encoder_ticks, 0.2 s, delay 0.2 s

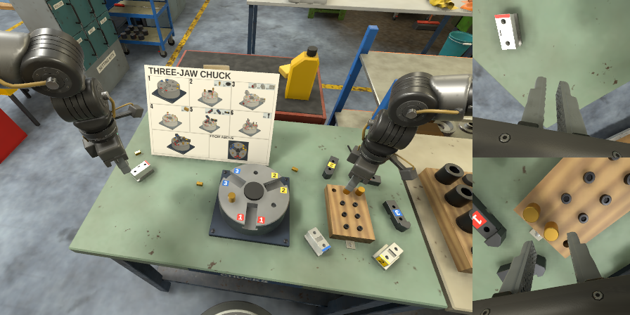R joints 99 45 -121 108 -64 -1 100, 481 -338 90, 0 0 -100, -78 62 0, 38. L joints 108 40 -117 114 -70 6 -76, 480 286 171, 0 0 -100, -85 -52 0, 14. Torso joints 842. Base. Camera 126 0 652, 62 0 -78, -1 -100 0
3176,2556,666,3276,1316,2033,3181,38,3278,2500,717,3350,1248,2121,1182,14,842,0,0,2048

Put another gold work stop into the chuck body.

3142,2552,662,3257,1337,2011,3167,38,3278,2500,717,3350,1248,2120,1182,14,842,0,0,2048
